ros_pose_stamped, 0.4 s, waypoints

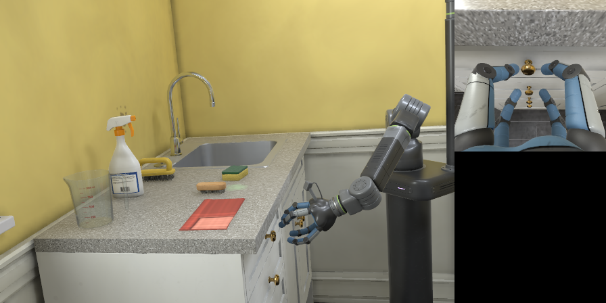R 704 166 818, 64 -64 -42, -71 -29 -64, 56, tips 0 -36 147, 36 0 146, 0 36 146, -36 0 146. Camera 1607 1421 1393, -49 -85 -20, -85 51 -9
pose: {position: {x: 0.7045, y: 0.1657, z: 0.8178}, orientation: {x: -0.598, y: 0.594, z: -0.538, w: 0.001}}
gripper: {position: 0.0561}
thumb: {thumb_x: 0.0000, thumb_y: -0.0364, thumb_z: 0.1467}
index: {index_x: 0.0357, index_y: 0.0000, index_z: 0.1464}
middle: {middle_x: 0.0000, middle_y: 0.0357, middle_z: 0.1464}
ring: {ring_x: -0.0357, ring_y: 0.0000, ring_z: 0.1464}

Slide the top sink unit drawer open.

pose: {position: {x: 0.7266, y: 0.1517, z: 0.8038}, orientation: {x: -0.598, y: 0.594, z: -0.538, w: 0.001}}
gripper: {position: 0.0465}
thumb: {thumb_x: 0.0000, thumb_y: -0.0314, thumb_z: 0.1467}
index: {index_x: 0.0317, index_y: 0.0000, index_z: 0.1463}
middle: {middle_x: 0.0000, middle_y: 0.0317, middle_z: 0.1463}
ring: {ring_x: -0.0317, ring_y: 0.0000, ring_z: 0.1463}
